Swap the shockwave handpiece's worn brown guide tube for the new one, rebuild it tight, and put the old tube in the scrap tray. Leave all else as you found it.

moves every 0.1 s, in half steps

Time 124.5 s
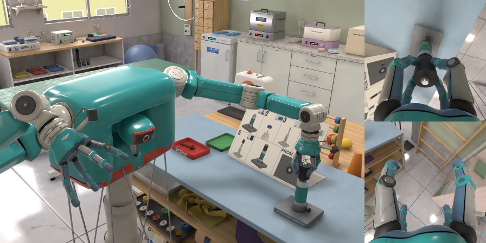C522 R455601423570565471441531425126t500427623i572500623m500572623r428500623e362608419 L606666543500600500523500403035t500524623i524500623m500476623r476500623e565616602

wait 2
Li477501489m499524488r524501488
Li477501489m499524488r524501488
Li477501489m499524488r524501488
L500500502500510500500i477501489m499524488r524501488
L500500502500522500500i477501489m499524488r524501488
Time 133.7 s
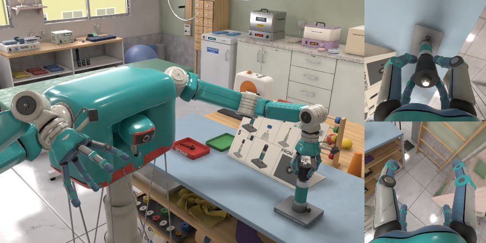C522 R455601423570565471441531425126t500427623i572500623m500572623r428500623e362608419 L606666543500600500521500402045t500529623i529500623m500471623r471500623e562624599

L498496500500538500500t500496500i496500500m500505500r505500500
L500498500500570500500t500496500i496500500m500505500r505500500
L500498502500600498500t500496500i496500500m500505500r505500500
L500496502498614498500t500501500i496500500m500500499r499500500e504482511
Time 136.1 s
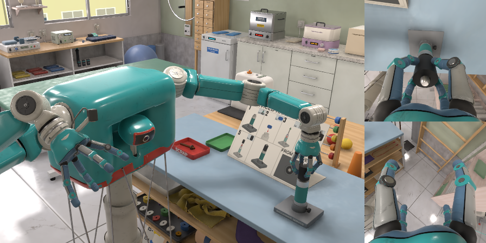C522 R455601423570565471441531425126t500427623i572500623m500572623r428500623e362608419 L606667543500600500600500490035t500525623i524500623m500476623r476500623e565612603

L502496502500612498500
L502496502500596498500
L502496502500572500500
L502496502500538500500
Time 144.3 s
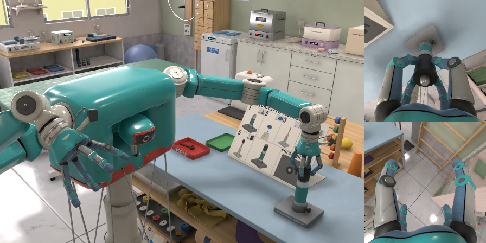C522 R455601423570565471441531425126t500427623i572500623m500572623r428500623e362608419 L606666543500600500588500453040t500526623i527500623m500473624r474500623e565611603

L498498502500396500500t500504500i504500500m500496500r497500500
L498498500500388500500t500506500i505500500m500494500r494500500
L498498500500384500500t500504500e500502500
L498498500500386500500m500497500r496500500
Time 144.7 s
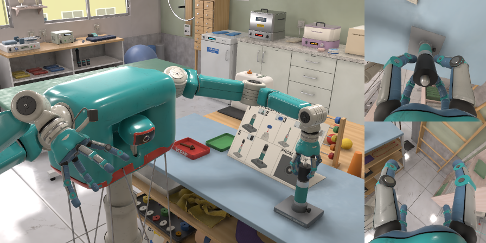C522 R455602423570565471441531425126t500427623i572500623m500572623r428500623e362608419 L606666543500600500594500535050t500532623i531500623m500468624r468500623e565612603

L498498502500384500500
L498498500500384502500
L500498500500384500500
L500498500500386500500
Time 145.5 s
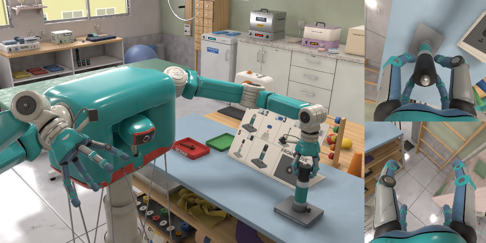C522 R455601423570565471441531425126t500427623i572500623m500572623r428500623e362608419 L606666543500600500449500586051t500532623i532500623m500468624r467500623e565615603

L498498500498386502500
L498498502500384502500
L498498502502384500500
L498498500500384500500
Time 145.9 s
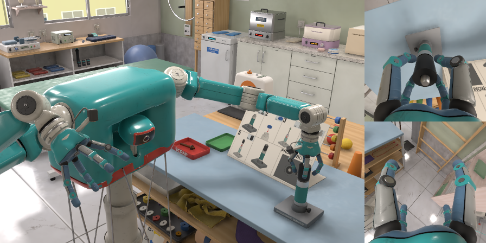C522 R455601423570565471441531425126t500427623i572500623m500572623r428500623e362608419 L606666543500600500401500515051t500532623i532500623m500468624r467500623e564618602

L498498500500384500500e498508498
L498498502500384500500
L500496502500386500500
L498498500500384500500
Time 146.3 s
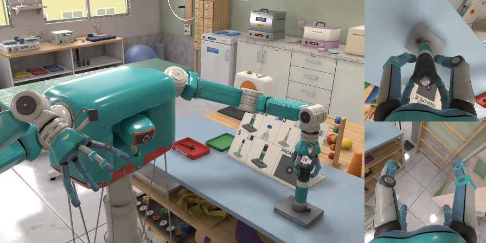C522 R455601423570565471441531425126t500427623i572500623m500572623r428500623e362608419 L606666543500600500426500433051t500532623i532500623m500468624r467500623e564620601

L498498500500386500500
L498498500500386500500e498508498
L500496500500388500500
L500496500500406500500
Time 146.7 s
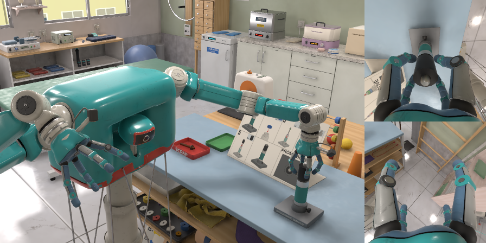C522 R455601423570565471441531425126t500427623i572500623m500572623r428500623e362608419 L606666543500600500500500400051t500532623i532500623m500468624r467500623e563622601

L498498500500430502500
L498498502500460500500
hold
hold
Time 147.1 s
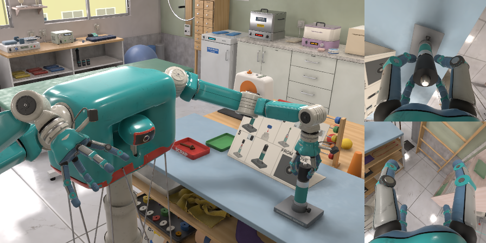C522 R455601423570565471441531425126t500427623i572500623m500572623r428500623e362608419 L606666543500600500525500403051t500532623i532500623m500468624r467500623e562624600

hold
L498498500500502500500t500495500i495500500m500506500r506500500
L498498500500506500500
L500498500500520500500i495500500m500506500
L500496500500538500500t500495500i495500500m500506500r506500500
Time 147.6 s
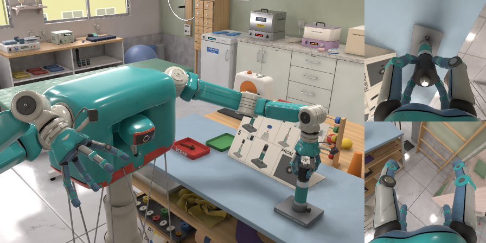C522 R455601423570565471441531425126t500427623i572500623m500572623r428500623e362608419 L606666543500600500518500402042t500528623i528500623m500473624r472500623e563624600

L498496500500572500500t500495500i495500500m500506500r506500500
L498496500500602500500t500499500i495500500m500506500r506500500
L500496502500614500500t500499499i498500499m500504498r503500499
L500498500498616500500t500492496i488500495m500513494r511500495
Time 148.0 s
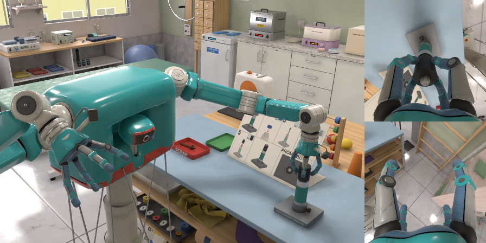C522 R455601423570565471441531425126t500427623i572500623m500572623r428500623e362608419 L606666543500600501452500412038t500527624i526500624m500475624r475500624e563622601

L498498500498616498500t500485494i480500491m500521490r520500490e506484507
L498496500500616498500t500484493i478500490m500523489r522500489
L498496500500616500500t500488496i482500493m500518492r517500493
L498494500500618500500r517500493
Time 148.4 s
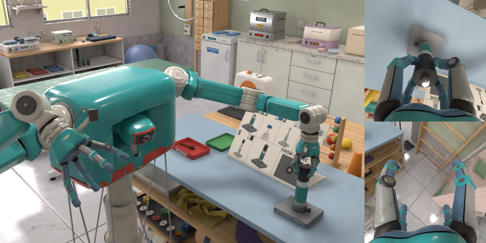C522 R455601423570565471441531425126t500427623i572500623m500572623r428500623e362608419 L606667543500600500402500481035t500524623i525500623m500476623r476500623e564619602

L498494500500618500500
L498496500500616500500
L498496500498618500500
L498494500498618498500
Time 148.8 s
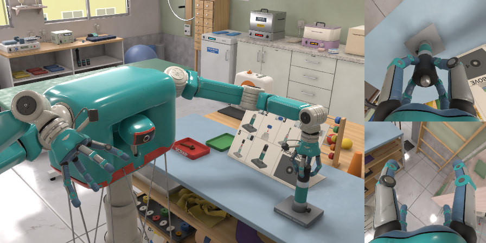C522 R455602423570565471441531425126t500427623i572500623m500572623r428500623e362608419 L606667543499600500424500564035t500525623i525500623m500476623r476500623e564617602

L498494500500616498500t500487495i481500492m500520491r519500492e503486503
L498496500500616498500
L498496500500618500500t500486494i480500491m500521490r520500491
L498494502500618500500
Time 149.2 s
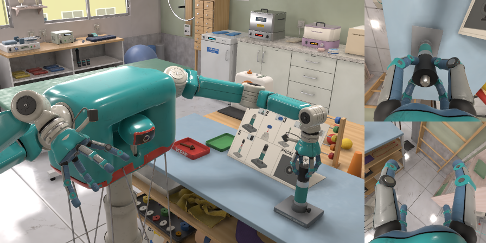C522 R455601423570565471441531425126t500427623i572500623m500572623r428500623e362608419 L606667543500600500501500600035t500524623i525500623m500476623r476500623e565615603

L498494502500618498500
L498494502500616498500
L498494502500618500500i479500490m500522490r521500490
L498494502500616500500t500484493i477500489m500524488r523500489e502486502
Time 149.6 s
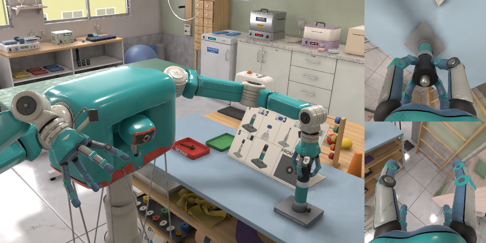C522 R455602423570565471441531425126t500427623i572500623m500572623r428500623e362608419 L606667543500600500578500562035t500524623i525500623m500476623r476500623e565614603

L498494502500618498500t500483492i476500488m500525487r524500488
L498494502500618498500
L498494502500616500500
L500494502500612500500
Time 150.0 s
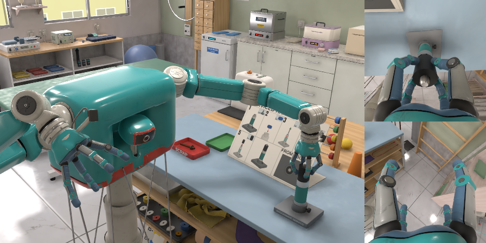C522 R455602423570565471441531425126t500427623i572500623m500572623r428500623e362608419 L606667543500600500598500479035t500524623i525500623m500476623r476500623e565612603

L500494502500596500500
L500494502500574500500
L500494502498540498500
L500494502498512498500
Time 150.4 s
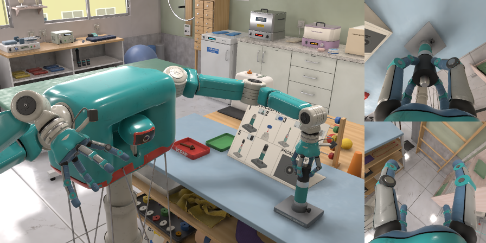C522 R455602423570565471441531425126t500427623i572500623m500572623r428500623e362608419 L606667543500600500572500431035t500524623i525500623m500476623r476500623e565611603

L500494502500502500500
hold
hold
L500494502500496500500t500487495i481500492m500520492r519500492
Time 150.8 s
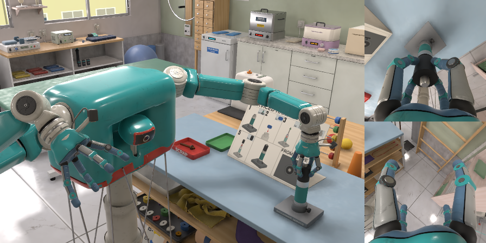C522 R455602423570565471441531425126t500427623i572500623m500572623r428500623e362608419 L606667543500600500571500430035t500524623i524500623m500476623r476500623e565611603

L500494502500490500500t500496499i493500498m500507498r507500498
L500494502500474500500t500501500i501500500m500499500r499500500
L500496502500452498500t500502500i502500500m500498500r498500500
L500496500500422500500t500503499i503500499m500497499r497500499
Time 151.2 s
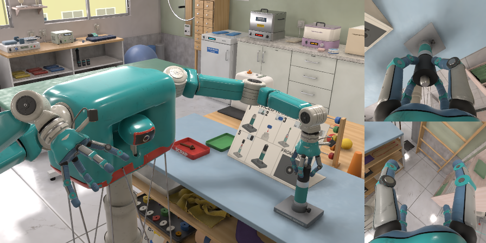C522 R455601423570565471441531425126t500427623i572500623m500572623r428500623e362608419 L606667543500600500584500445039t500526623i526500623m500474624r474500624e565612603

L500496500500398500500t500504499i504500499m500497499r497500499e502496498
L498498500500390500500t500506500i506500500m500494499r494500499
L498498500500390500500t500504501r495500500
L498500500500388502500m500496500
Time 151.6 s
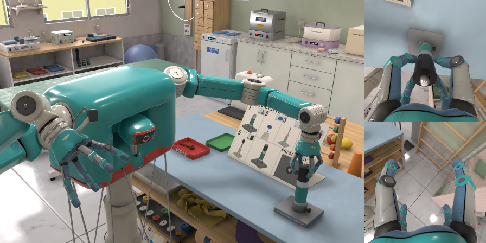C522 R455602423570565471441531425126t500427623i572500623m500572623r428500623e362608419 L606666543500600500598500522049t500531623i531500623m500469623r469500623e565612603

L498498500500388502500m500499500
L498498500500388500500
L498498500500388500500
L498498502500388500500
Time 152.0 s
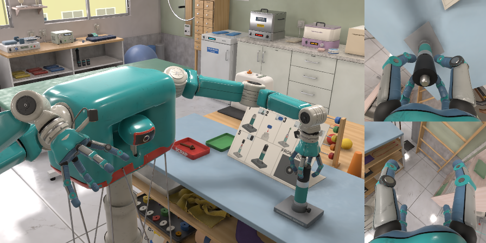C522 R455601423570565471441531425126t500427623i572500623m500572623r428500623e362608419 L606667543500600500548500588051t500532623i532500623m500468623r468500623e565614603

L498498502500388500500
L498496500500388500500
L500496500500388502500e498504498
L500498500500388502500
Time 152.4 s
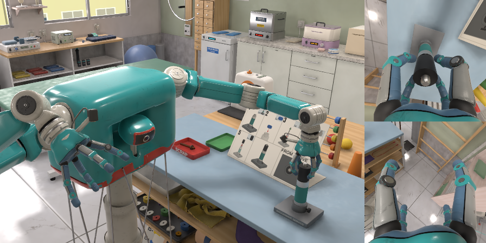C522 R455601423570565471441531425126t500427623i572500623m500572623r428500623e362608419 L606667543500600500466500594051t500532623i532500623m500468623r468500623e565615602

L498498500500388500500
L498498502500388500500
L498498502500388500500
L498498500500388500500e500504498
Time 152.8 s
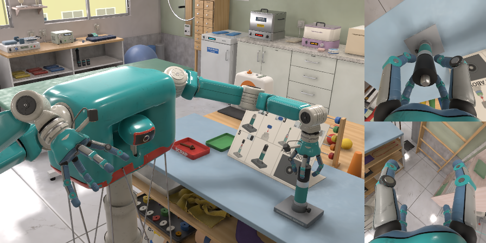C522 R455601423570565471441531425126t500427623i572500623m500572623r428500623e362608419 L606667543500600500407500536051t500532623i532500623m500468623r468500623e564618602

L498496500500388500500
L500496500500388500500
L498498500500388500500
L498498502500388500500
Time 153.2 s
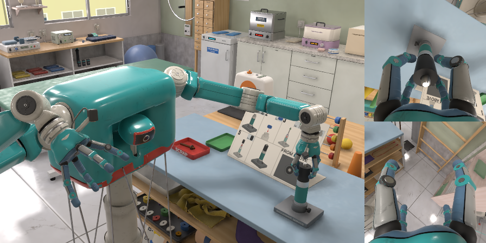C522 R455601423570565471441531425126t500427623i572500623m500572623r428500623e362608419 L606667543500600500411500453051t500532623i532500623m500468623r468500623e564619601

L498498500500390500500
L498498500500388500500
L500498502500390500500e498508498
L500498502500408500500
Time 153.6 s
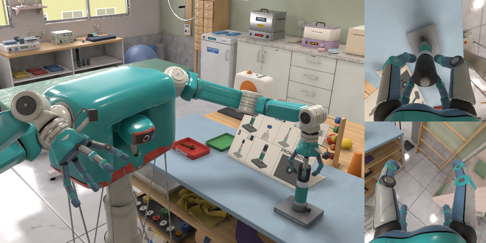C522 R455602423570565471441531425126t500427623i572500623m500572623r428500623e362608419 L606667543500600500466500406051t500532623i532500623m500468623r468500623e563622601

L498496500500430500500
L498498498500460500500
hold
hold
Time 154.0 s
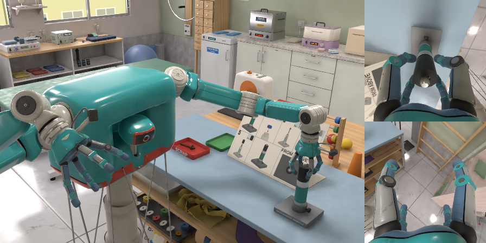C522 R455601423570565471441531425126t500427623i572500623m500572623r428500623e362608419 L606667543500600500509500400051t500532623i532500623m500468623r468500623e563623600

L498496502500500500500
hold
Lt500495500i496500500m500504500r504500500
L498498500500502500500t500494500i495500500r505500500
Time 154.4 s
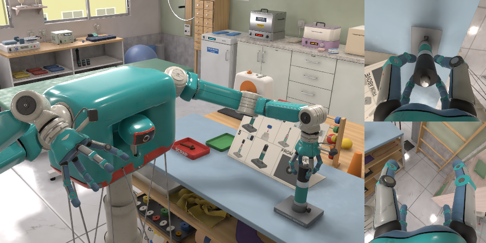C522 R455601423570565471441531425126t500427623i572500623m500572623r428500623e362608419 L606667543500600500508500400047t500530623i531500623m500469623r469500623e563623600

L500498500500508500500t500494500m500504500
L500498500500520500500t500494500i495500500m500504500r505500500
L498496502500536500500t500496500i495500500m500504500r505500500
L498496502500566500500t500500499m500504500r505500500
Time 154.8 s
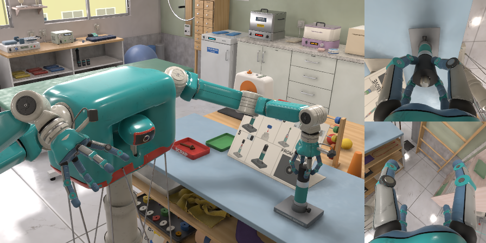C522 R455602423570565471441531425126t500427623i572500623m500572623r428500623e362608419 L606667543500600500486500401039t500525624i526500623m500473623r474500623e563623600

L498496502500592500500i495500500m500505500r502500500
L498498502500602500500t500497499i498500500m500501500
L500498500498606500500t500489497i489500496m500509497r511500496
L500498500498606500500t500484495i482500492m500516493r518500492e504484507
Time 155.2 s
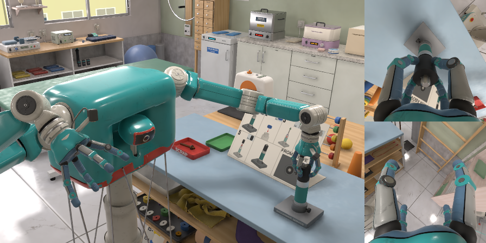C522 R455602423570565471441531425126t500427623i572500623m500572623r428500623e362608419 L606667543499600500421499439036t500525623i525500623m500475623r475500623e563621601

L498498500500606498500i482500492m500517493r519500492
L500496502500606498500t500485494i481500492m500518492r519500492
L500496502500606500500t500487495i483500493m500516493r517500493
L500496500500604500500
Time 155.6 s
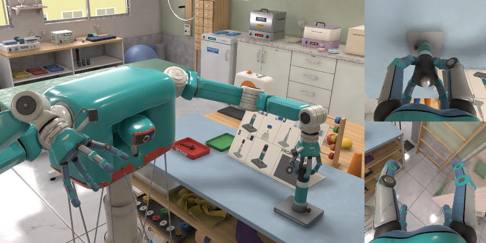C522 R455601423570565471441531425126t500427623i572500623m500572623r428500623e362608419 L606667543500600500401500514035t500524623i524500623m500475623r476500623e564618602

L500496500500604500500
L500496500500606498500
L500496500498606498500i483500492
L500496500498606500500t500486494i482500492m500517493r518500492
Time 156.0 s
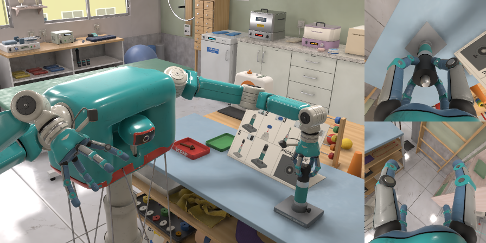C522 R455601423570565471441531425126t500427623i572500623m500572623r428500623e362608419 L606667543500600500441500581035t500524623i524500623m500475623r476500623e564617602

L500496500500602500500i483500492m500516493r517500492e502486502
L500496500500582498500
L500496500500564498500t500485494i480500491m500518492r519500492
L500496500500554500500t500486494i481501492m500517492r518501492
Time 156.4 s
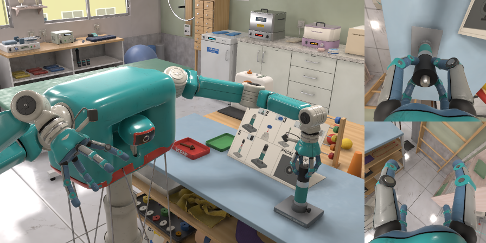C522 R455601423570565471441531425126t500427623i572500623m500572623r428500623e362608419 L606667543500600500496500600035t500524623i525500623m500475623r476500623e565615603

L500496500500552500500i483501492m500516493r517501493
L500496500500552500500i481501491m500517492r518501492
L500496500498552498500t500484493i479501490m500520491r520501491
L500496500498552498500t500482492i477501488m500522489r522501489
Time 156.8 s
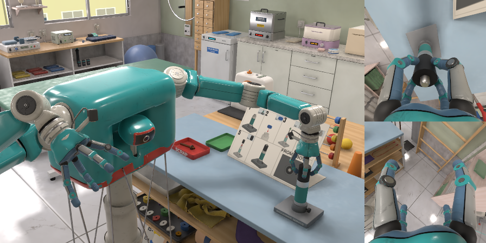C522 R455601423570565471441531425126t500427623i572500623m500572623r428500623e362608419 L606667543500600500535500594035t500524623i524500623m500475623r476500623e565614603

L500496500500554500500i476501488m500523489r523501489
L500496500500552500500i476501488
L500496500500552500500i476501488
L498496500500552500500
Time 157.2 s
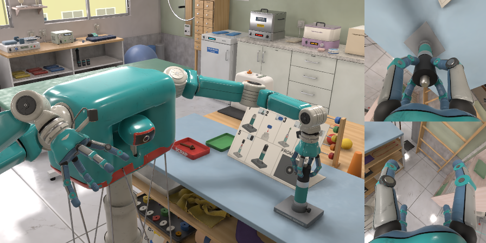C522 R455601423570565471441531425126t500427623i572500623m500572623r428500623e362608419 L606667543500600501568500573035t500524623i524500623m500475623r476500623e565614602

L498494500498554500500
L500494500498554500500
L500496500500552500500
L498496500500540498500
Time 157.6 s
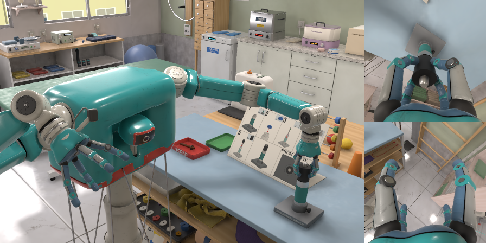C522 R455601423570565471441531425126t500427623i572500623m500572623r428500623e362608419 L607667543500600500590500544035t500523623i526500623m500474623r477500623e565613602

L496498501500482500500
L495498503500470502500
Lm501525487
hold
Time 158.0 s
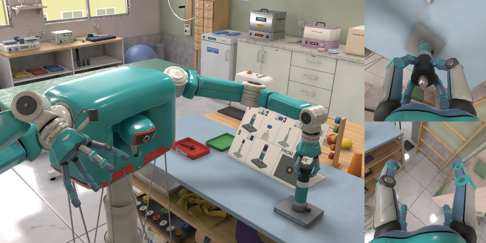C522 R455602423570565471441531425126t500427623i572500623m500572623r428500623e362608419 L607667543500600500585500553035t500522623i526500623m500474623r478500623e565613602

hold
L498496500m501525487
Lm501525487
Lm502526487
Lm502526487
L496496501t500490496i483500494m501516494r513500495
L494496501500500500500t500498499i497500499m500503499r502500499
